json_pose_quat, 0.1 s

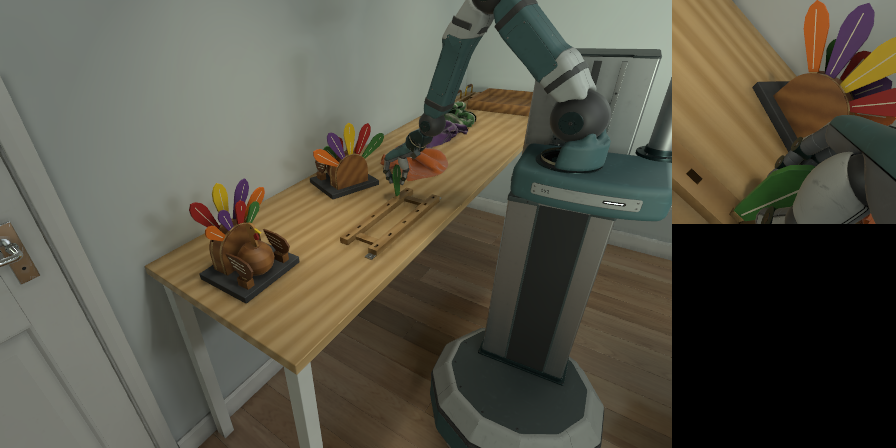R -25 -478 84, -8 0 -100, -9 -100 1, 20, tips 15 29 125, 24 64 125, 7 64 125. Base. Camera 1076 42 653, -70 -50 -52, -54 84 -7
{"arm": {"position": [-0.025, -0.478, 0.084], "rotation": [0.001, 0.998, -0.044, -0.042], "gripper": 0.020, "thumb": [0.015, 0.029, 0.125], "index": [0.024, 0.064, 0.125], "middle": [0.007, 0.064, 0.125]}, "base": [0.000, 0.000, 0.000]}

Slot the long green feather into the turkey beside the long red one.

{"arm": {"position": [-0.025, -0.478, 0.082], "rotation": [0.003, 0.998, -0.043, -0.042], "thumb": [0.015, 0.030, 0.124], "middle": [0.007, 0.065, 0.125]}}
